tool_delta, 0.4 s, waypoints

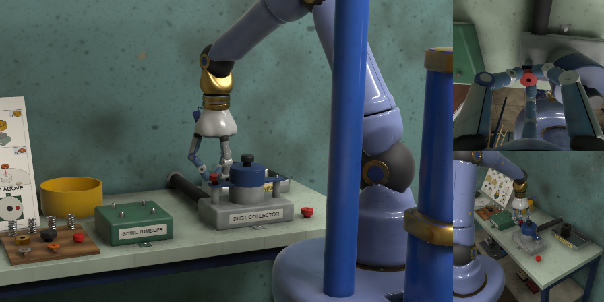R -20 411 1604, -1 100 1, 100 1 -3, 20, tips 0 -17 145, 18 4 145, -13 13 145. Base. Camera 521, 0 22 98, 100 -1 0

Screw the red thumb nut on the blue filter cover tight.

R500500499500500499505t500497500i503502500m498502500 B500500500
